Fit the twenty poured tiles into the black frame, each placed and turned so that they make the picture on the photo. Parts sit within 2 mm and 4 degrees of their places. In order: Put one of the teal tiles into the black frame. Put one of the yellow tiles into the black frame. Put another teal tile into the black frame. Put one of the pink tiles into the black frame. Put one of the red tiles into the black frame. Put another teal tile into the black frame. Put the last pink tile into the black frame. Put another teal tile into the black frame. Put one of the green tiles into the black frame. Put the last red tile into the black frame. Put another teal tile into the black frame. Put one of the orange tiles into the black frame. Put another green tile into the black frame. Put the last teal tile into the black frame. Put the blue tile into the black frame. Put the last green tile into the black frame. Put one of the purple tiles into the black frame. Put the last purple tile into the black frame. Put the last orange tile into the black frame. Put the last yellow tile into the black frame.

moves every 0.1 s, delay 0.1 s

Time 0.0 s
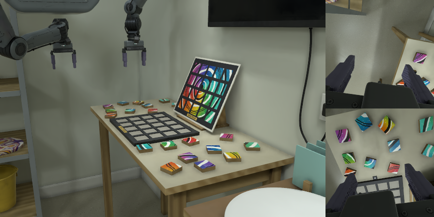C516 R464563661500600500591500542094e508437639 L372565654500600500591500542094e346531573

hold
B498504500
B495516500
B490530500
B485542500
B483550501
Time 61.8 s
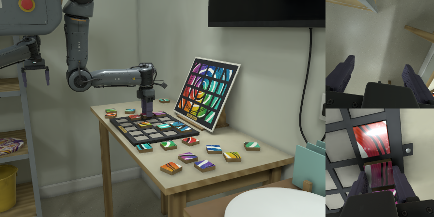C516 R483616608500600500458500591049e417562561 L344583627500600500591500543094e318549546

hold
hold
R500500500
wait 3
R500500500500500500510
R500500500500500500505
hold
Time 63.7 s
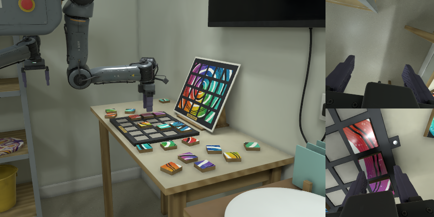C516 R484610615496600500482500598054e417561570 L344583627500600500591500543094e318549546

R509496537500539505500
R509496539501542506500
R509497541502543506500
R509497541503542505500
R509498541504542504500
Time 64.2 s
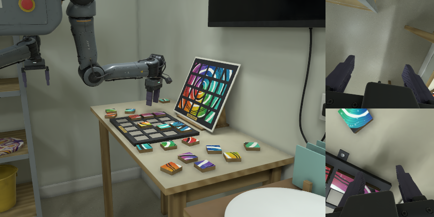C516 R489608637488599508558501582062e428559578 L344583627500600500591500543094e318549546

R509499541505543503500
R509499540505543503500
R509499540506543502500
R509500541507543501500
R509501541507543500500
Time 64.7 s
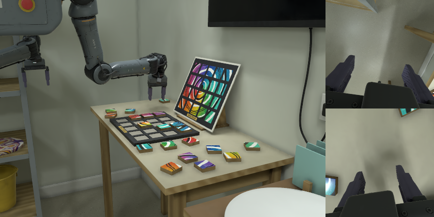C516 R493607657495597524598500520062e433558580 L344583627500600500591500543094e318549546

R509501541506543499500
R509501541506543498500
R509501542506543497500
R508501540505540496500
R507501535504535496500
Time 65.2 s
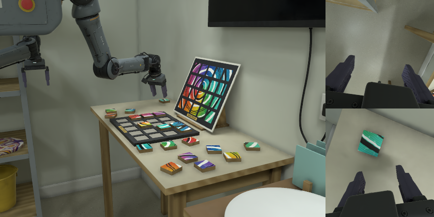C516 R498609680520594528581500441062e441555585 L344583627500600500591500543094e318549546

R506501527503528496500
R504500518502520497500
R502500510501511498500
R501500504501504499500
hold
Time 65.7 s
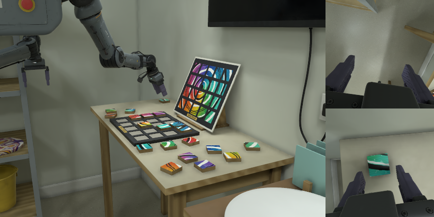C516 R501609691535591521551500414062e445545600 L344583627500600500591500543094e318549546

R499500500500500500500
hold
hold
hold
R501507502500501500500
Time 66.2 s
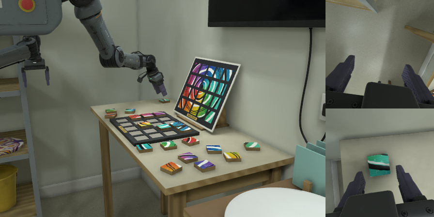C516 R500609691535591521551500414062e445545601 L344583627500600500591500543094e318549546

R502513504
R503512504500501500500
R503511503
R504513502
R505514502500500500482
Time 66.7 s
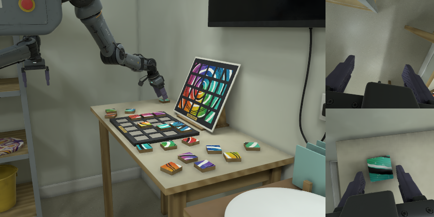C516 R502615693535591520549500413062e445542604 L344583627500600500591500543094e318549546

R504509502
R502504501
hold
hold
hold
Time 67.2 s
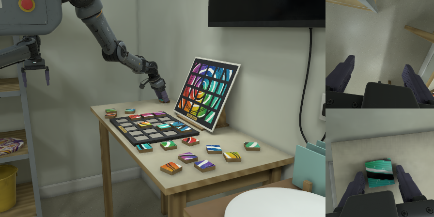C516 R503619694535591520550500413062e447539607 L344583627500600500591500543094e318549546

hold
hold
hold
R500490500500500500495
R500480499
R500479492500497500500
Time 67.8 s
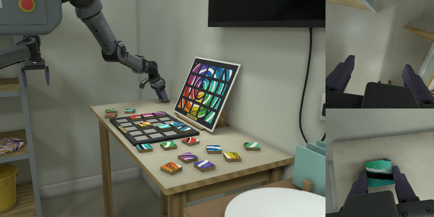C516 R503617693535591520549500413049e446540606 L344583627500600500591500543094e318549546

R500484482500492500500
R500490468500487500500
R500493457500483500500
R501496448500479500500
R501498443499477500500
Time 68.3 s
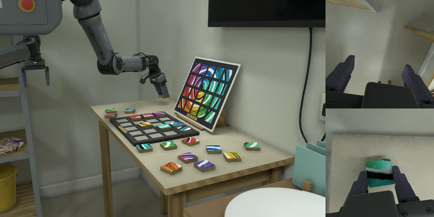C516 R503608681531591527565501424049e444553588 L344583627500600500591500543094e318549546

R501498441499476500500
R501498441500476500500
R501500442500477500500
R501501442500476500500
R501501442500476500500
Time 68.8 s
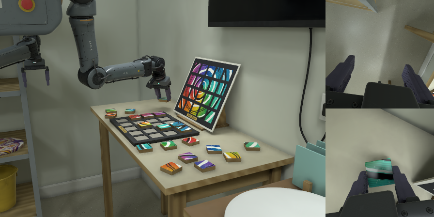C516 R504607649517591538591500459049e426561570 L344583627500600500591500543094e318549546

R499502442499476500500
R499503441499476500500
R499503442499476500500
R499504443499476501500
R499504444499476501500
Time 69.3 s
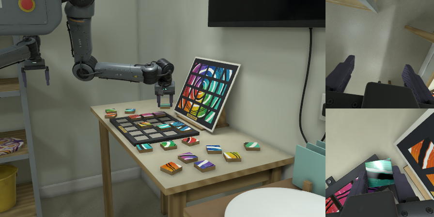C516 R505607616499591541600499504049e418554589 L344583627500600500591500543094e318549546

R499503450500478501500e525496508
R499503459500482501500e517502496
R499502471499488500500e510504492
R500501482500492500500e505504493
R500501492500496500500
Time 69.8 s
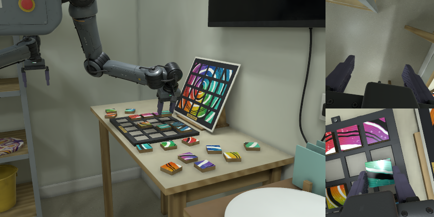C516 R505609591484591537592500539049e430552593 L344583627500600500591500543094e318549546

R500501498
hold
hold
hold
B494505500
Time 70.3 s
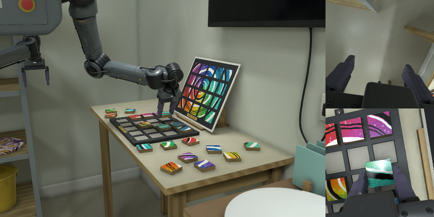C516 R505609589483591537591500542049e430553592 L344583627500600500591500543094e318549546

B483513500
B471521500
B462527500
B456532500
B454534500
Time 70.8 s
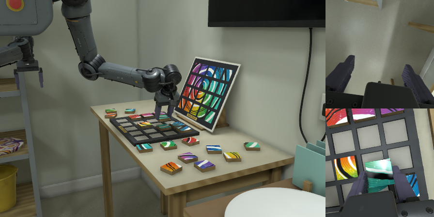C516 R502609572483591537591500542049e427553578 L341583610500600500591500543094e316549532

B455534500
B459530500
B466525500
B475518500
B487509500
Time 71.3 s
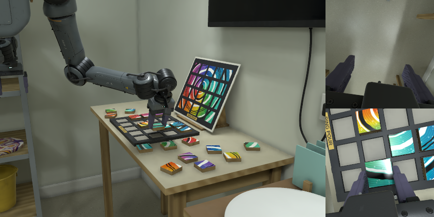C516 R496609544483591537591500542049e421553550 L335583582500600500591500543094e310549503

hold
hold
hold
hold
hold
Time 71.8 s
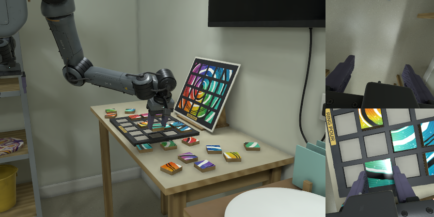C516 R496609543483591537591500542049e421553546 L335583581500600500591500543094e309549500

hold
R500506501
R499513501e494505490
R499514500e494506490
R500512500
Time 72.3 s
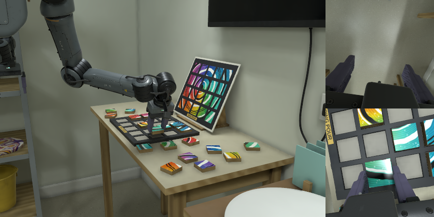C516 R495613543483591537591500542049e420554544 L335583581500600500591500543094e309549500

R501509501
R501506500
R499504500
R499502500
hold
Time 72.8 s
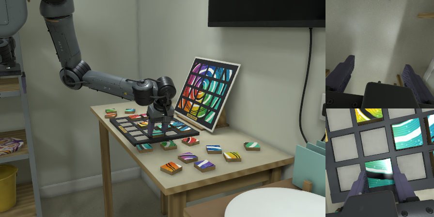C516 R496616543483591537591500542049e419555541 L335583581500600500591500543094e309549500

hold
R499500500
hold
R500500500
hold
R500500500500500500510
R500500500500500500505
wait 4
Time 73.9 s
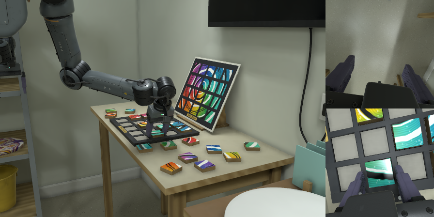C516 R496616543483591537591500542055e419555541 L335583581500600500591500543094e309549500

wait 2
R500497500
R500488501
R501482498499500499500e497499502
R505485490496501498500e495504492
R509490479491502497508e496509481
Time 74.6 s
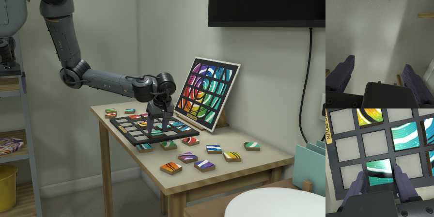C516 R496611542484592536591499542054e419555542 L335583581500600500591500543094e309549500

R515494467485503494500e498514466
R519498460482504493500e499516455
R518503459483504493500e501514449
R516505465485503494500
R511505476489502496500
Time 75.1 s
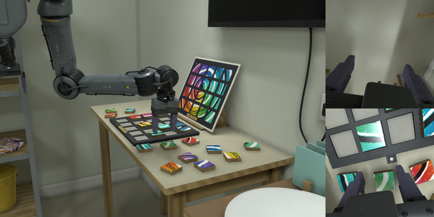C516 R505609523497600508593500536062e419563517 L335583581500600500591500543094e309549500

R506504487494501498500
R502502495
hold
hold
R501510502500499499500
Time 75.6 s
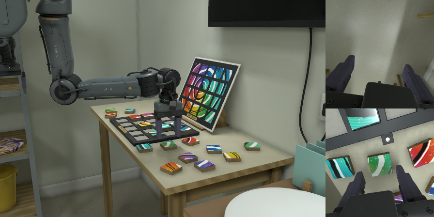C516 R508611518500600500594500535062e419563512 L335583581500600500591500543094e309549500

R501520502
R500521500500499500500
R500516500500499500482
R500510501
hold
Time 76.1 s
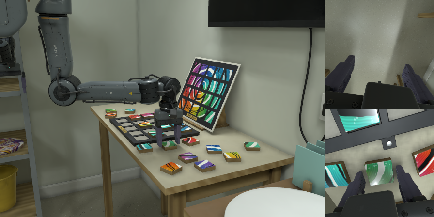C516 R508619518500600500593500536062e419563508 L335583581500600500591500543094e309549500

R500501500
hold
hold
R500500500500500500494
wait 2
R500490500
R501480501501501499500
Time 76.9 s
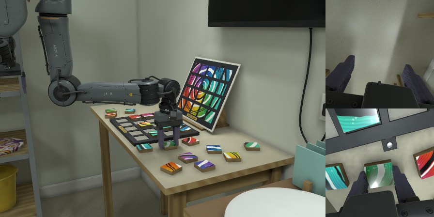C516 R508618518500600500593500536049e419563508 L335583581500600500591500543094e309549500

R504478506501505496500
R506480512501510494500
R510484521503519492500
R513487531506527491500
R511491541508533494500
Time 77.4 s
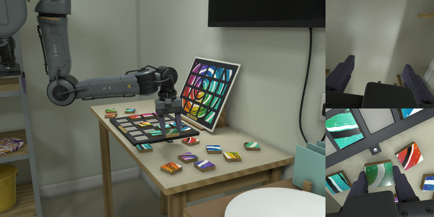C516 R511609526511599503598488514049e418563509 L335583581500600500591500543094e309549500

R505495546509537498500
R493498546509539501500
R481500541508539503500
R468503535507539505500
R461505528506538507500
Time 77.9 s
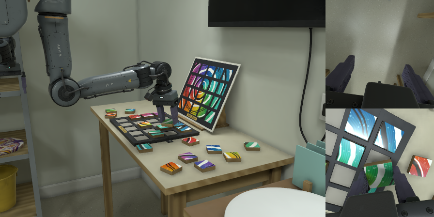C516 R507607549516599507582491443049e419563505 L335583581500600500591500543094e309549500

R461506520502533509500
R467507513498527511500
R478505507497518509500
R487503504497510507500
R494502501498504504500
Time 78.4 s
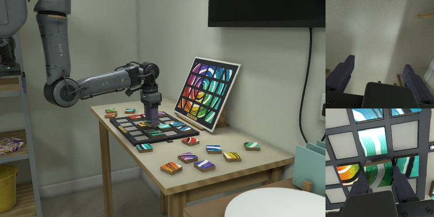C516 R489610558501600501543500410049e419563500 L335583581500600500591500543094e309549500

R499501500499501501500
hold
hold
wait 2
R500506500
R499512501
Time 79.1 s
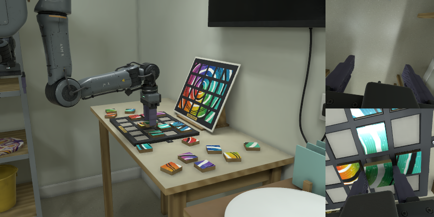C516 R489611558500600500542500409049e420563500 L335583581500600500591500543094e309549500

R499514501
R500512500
R500509499
R500506500
R500503500
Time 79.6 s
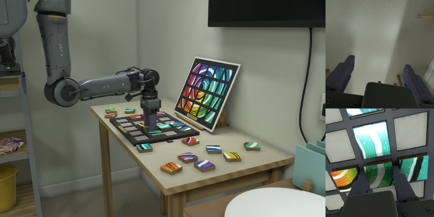C516 R489617558500600500542500409049e418563502 L335583581500600500591500543094e309549500

R500501500
hold
hold
R500501500500500500510
R500501500500500500505
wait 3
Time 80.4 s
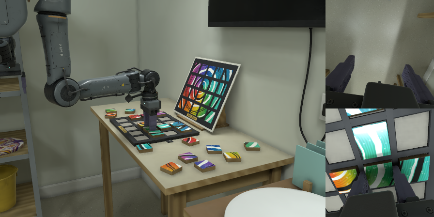C516 R489618558500600500542500409052e418563502 L335583581500600500591500543094e309549500

hold
R500494500
R500485500
R504481497502500497500
R510482493505499493500
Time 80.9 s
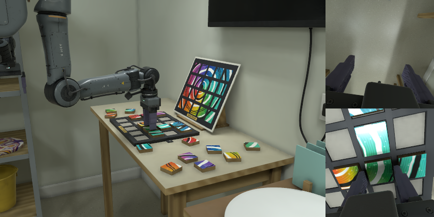C516 R489612557502600501542500409054e418563500 L335583581500600500591500543094e309549500

R517486486506498491508
R527489479505497490500
R536491473502496491500
R541494469499496494500
R544498468497496497500
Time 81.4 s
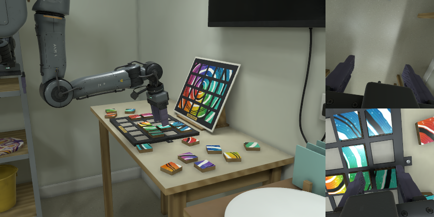C516 R503607547516598509547500412062e414563501 L335583581500600500591500543094e309549500

R545502467496496500500
R541505469496496503500
R535507473496497508500
R526507480496498510500
R517505487497498510500
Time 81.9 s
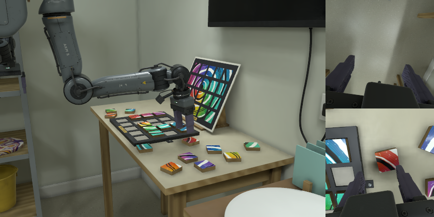C516 R527610530507600502554498416062e435562508 L335583581500600500591500543094e309549500

R508503493498499508500
R503501498
hold
hold
hold
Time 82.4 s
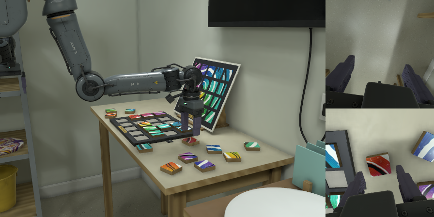C516 R529610528500600500555500416062e441560509 L335583581500600500591500543094e309549500

R500511501500499500500
R500521502
R499522501500499500500
R500516500500499499482
R500509500
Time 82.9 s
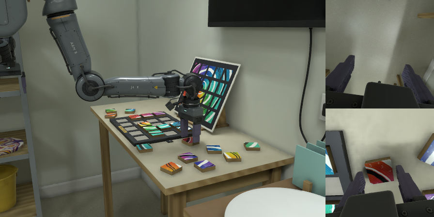C516 R529618529500600500556500417062e440560510 L335583581500600500591500543094e309549500

R500505500
hold
hold
hold
hold
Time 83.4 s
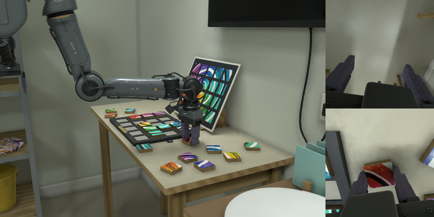C516 R529620529500600500556500417049e440560510 L335583581500600500591500543094e309549500

hold
R500500500500500500494
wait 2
R500489500
R499480501500499500500
R496479505500493500500
R491483510500485501500
R484488518500475501500
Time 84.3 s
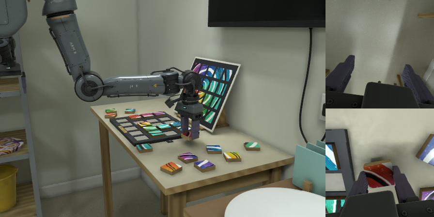C516 R528613529501600500560500420049e439560509 L335583581500600500591500543094e309549500

R478493524500466500500
R474496529500459500500
R472497531500454500500
R471498533500453500500
R471499532500453500500
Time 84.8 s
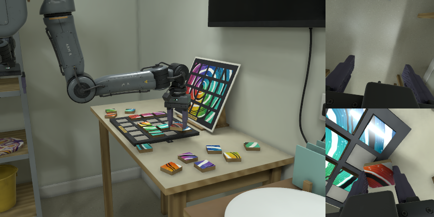C516 R514609545501600500599499485049e429562512 L335583581500600500591500543094e309549500

R471499532500453500500
R471499532500453501500
R471500533500453501500
R471501533500453500500
R471502532500453500500
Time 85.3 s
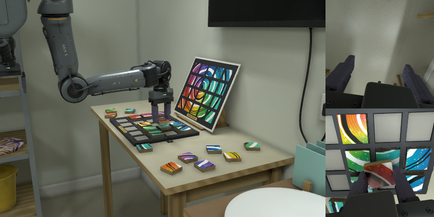C516 R499609561500600500578500563049e423562516 L335583581500600500591500543094e309549500

R471502532500454501500
R471502533500454501500
R472502532500454500500
R475502528501459500500
R480502523501466501500
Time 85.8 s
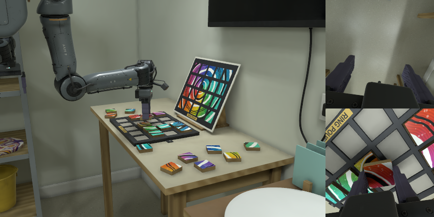C516 R482610579501600499497501600049e419562521 L335583581500600500591500543094e309549500

R486502516500476501500
R491501510500486500500
R496501504500494500500
R499501501500498500500
R500500500
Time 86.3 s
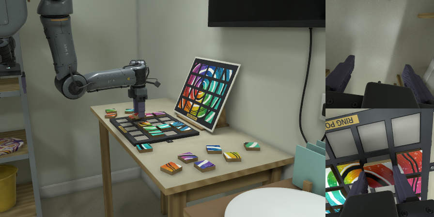C516 R475611587500600500458500591049e419561525 L335583581500600500591500543094e309549500

hold
R500501500
R501506500
R501512500
R501513500
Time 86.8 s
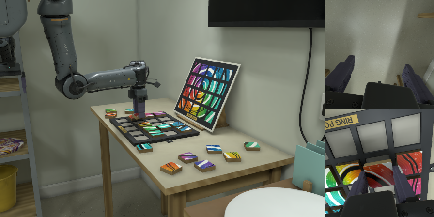C516 R475612587500600500457500590049e420561524 L335583581500600500591500543094e309549500

R500512500
R500509501
R500506500
R500503500
hold
